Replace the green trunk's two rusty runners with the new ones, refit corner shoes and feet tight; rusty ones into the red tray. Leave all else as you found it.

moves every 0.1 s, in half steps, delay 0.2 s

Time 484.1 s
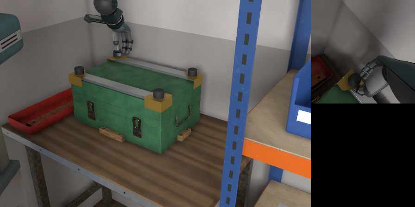C527 R467609567500600500544500590029t511523624i521567625m504568625e434486491

R463500529500492500500t505504500
R456500512500492500500t504506500
R459500486
R477498468t499500500
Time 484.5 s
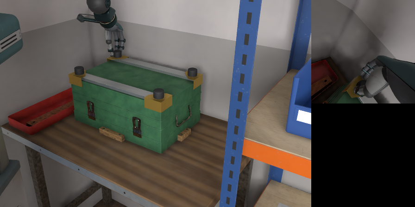C527 R459609570500600500538500592029t516524625i521568625m504568625e430487493

R507498470500504500500
R540502484500508500500
R555502484500510500500
R562502463500512500500m499497500
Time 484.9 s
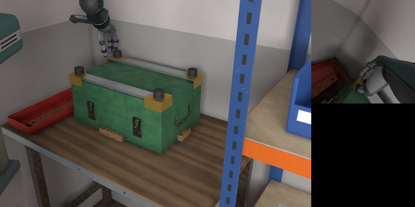C527 R456609566500600500538500592028t516526625i521568625m505569625e431484491

R552502463499512502500m499494499
R543502486499508502500i499494499
R529502506i499491499m500499500
R515500510
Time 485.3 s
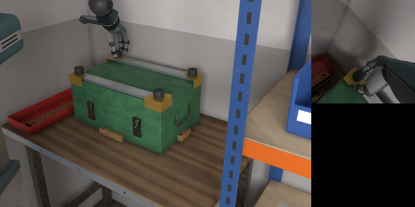C527 R467609561500600500545500589030t515525624i522574626m504568625e436484489

Ri500499500m500501500
Ri500501500
hold
Ri500501500
